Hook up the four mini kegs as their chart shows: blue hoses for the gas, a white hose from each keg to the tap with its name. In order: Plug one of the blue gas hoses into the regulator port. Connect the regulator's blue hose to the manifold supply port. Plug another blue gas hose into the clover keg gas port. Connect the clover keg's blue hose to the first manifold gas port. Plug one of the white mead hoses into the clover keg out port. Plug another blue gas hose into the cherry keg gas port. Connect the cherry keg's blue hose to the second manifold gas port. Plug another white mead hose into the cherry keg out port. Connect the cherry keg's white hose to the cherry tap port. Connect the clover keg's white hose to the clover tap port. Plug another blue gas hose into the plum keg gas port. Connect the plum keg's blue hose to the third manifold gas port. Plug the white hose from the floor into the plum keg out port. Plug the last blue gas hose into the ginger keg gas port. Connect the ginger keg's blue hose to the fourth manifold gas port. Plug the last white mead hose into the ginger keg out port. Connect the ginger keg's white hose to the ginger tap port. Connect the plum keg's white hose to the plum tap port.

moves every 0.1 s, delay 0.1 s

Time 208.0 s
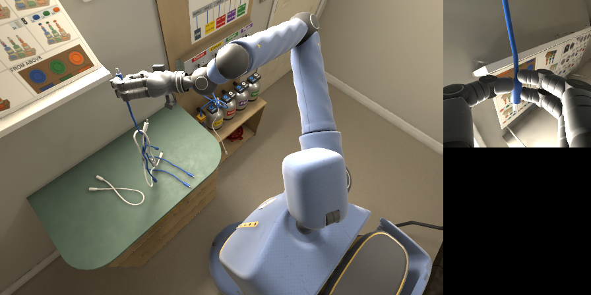C561 R424626375402518509484458410005t500485658i515509660m485515661e577625450

hold
hold
hold
hold
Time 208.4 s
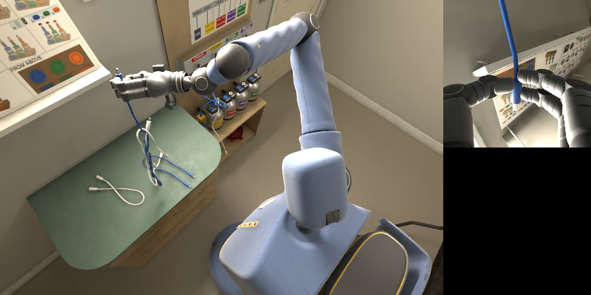C561 R425626374402518509484458410005t500485658i515509660m485515661e577625450

hold
hold
hold
hold
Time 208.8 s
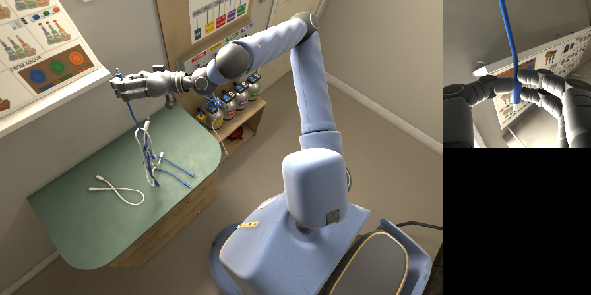C561 R424626374402518509484458410005t500485658i515509660m485515661e577625450

hold
hold
hold
hold
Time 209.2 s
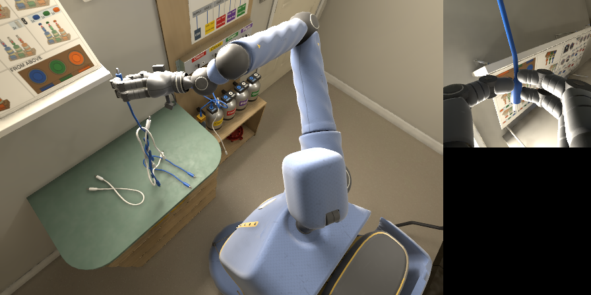C561 R424626374402518509484458410005t500485658i515509660m485515661e577625450

hold
hold
hold
hold
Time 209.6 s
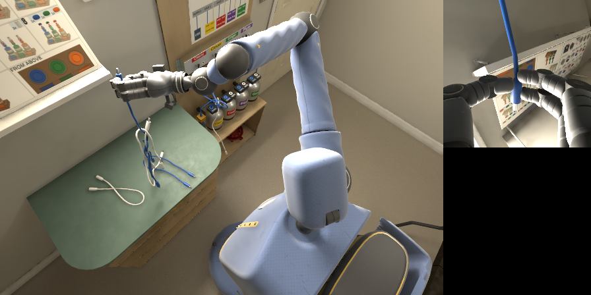C561 R424626374402518509484458410005t500485658i515509660m485515661e577625450

hold
hold
hold
hold
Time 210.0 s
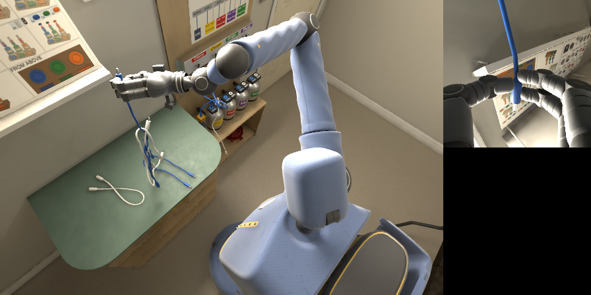C561 R424626374402518509484458410005t500485658i515509660m485515661e577625450

hold
hold
hold
hold
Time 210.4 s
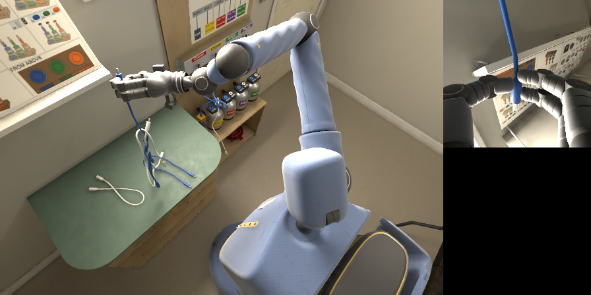C561 R424626374402518509484458410005t500485658i515509660m485515661e577625450

hold
hold
hold
hold
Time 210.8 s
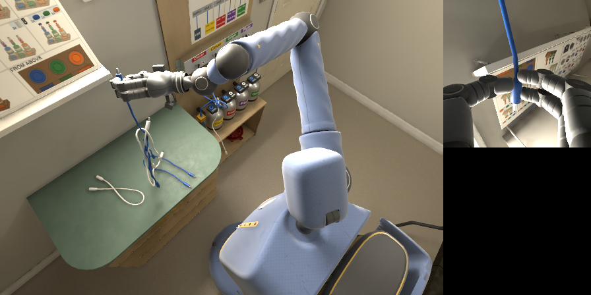C561 R425626374402518509484458410005t500485658i515509660m485515661e577625450

hold
hold
hold
hold
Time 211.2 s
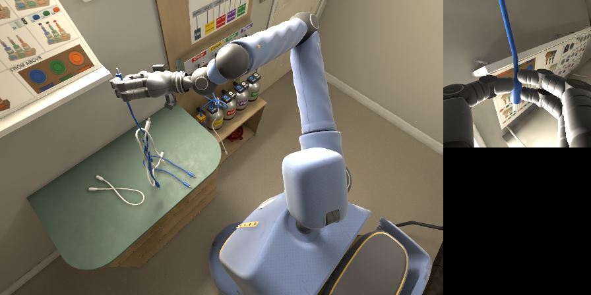C561 R424626374402518509484458410005t500485658i515509660m485515661e577625450

hold
hold
hold
hold
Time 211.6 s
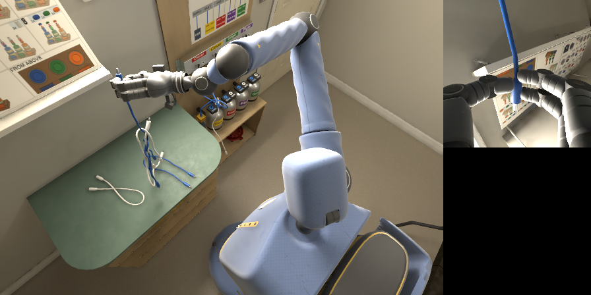C561 R424626374402518509484458410005t500485658i515509660m485515661e577625450

hold
hold
hold
hold
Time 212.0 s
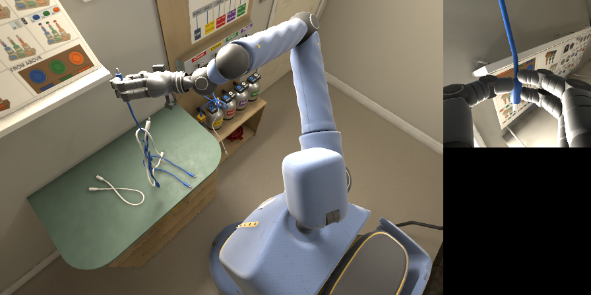C561 R424626374402518509484458410005t500485658i515509660m485515661e577625450

hold
hold
hold
hold
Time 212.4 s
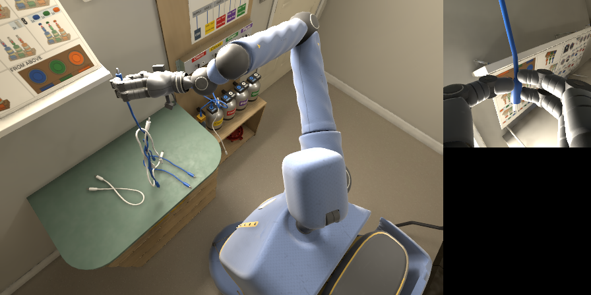C561 R424626374402518509484458410005t500485658i515509660m485515661e577625450

hold
hold
hold
hold
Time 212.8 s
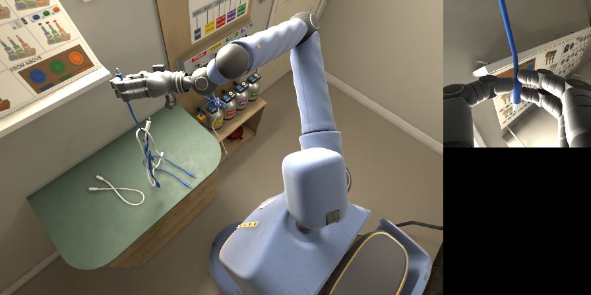C561 R424626374402518509484458410005t500485658i515509660m485515661e577625450

hold
hold
hold
hold
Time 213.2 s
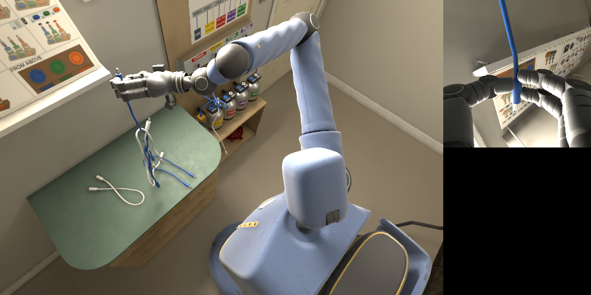C561 R424626374402518509484458410005t500485658i515509660m485515661e577625450

hold
hold
hold
hold
